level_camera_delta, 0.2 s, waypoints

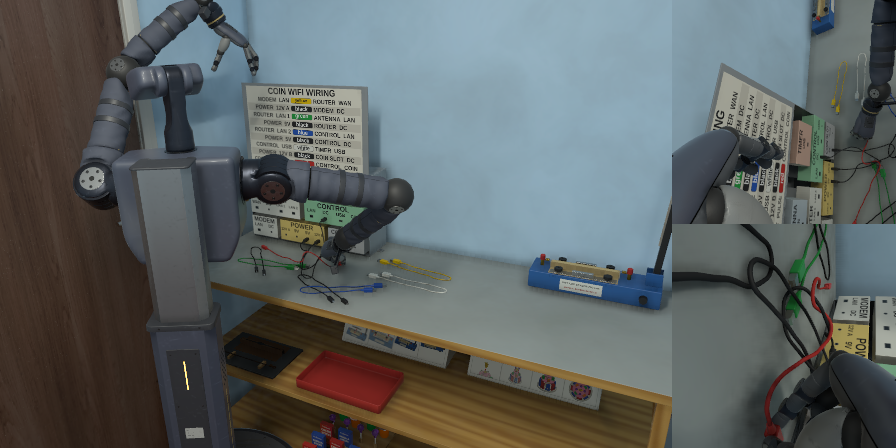R -15 814 1812, 37 71 61, -87 3 49, 1, tips 17 35 124, 17 57 125, 7 45 63, -10 43 56, -22 42 51. L -313 149 1768, -17 97 15, -98 -15 -15, 96, tips 15 12 123, 21 -106 124, 4 -106 125, -13 -107 122, -28 -104 102. Base. Camera 1599, -1 35 94, 100 3 0

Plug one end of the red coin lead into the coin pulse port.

R500509498502500503499t500511497i501487495r500499500l501499501 L500500500t500500500i500500500m500500500 B500500500
